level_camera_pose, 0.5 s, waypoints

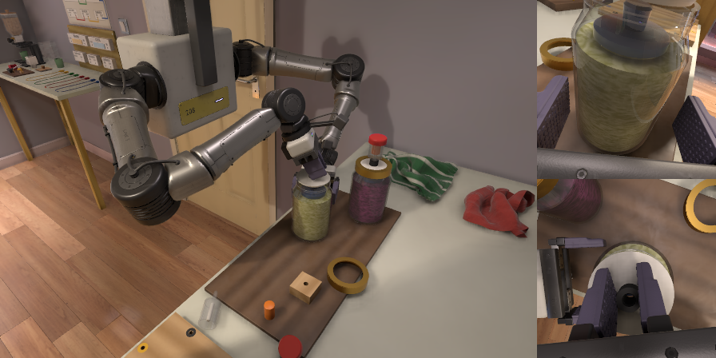R 107 396 668, 47 88 -7, -14 0 -99, 21. L 109 500 719, -26 11 -96, -97 0 26, 94. Base. Camera 595, -1 53 85, 100 2 0
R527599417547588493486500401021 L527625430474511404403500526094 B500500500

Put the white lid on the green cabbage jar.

R527601417547588493486500401036
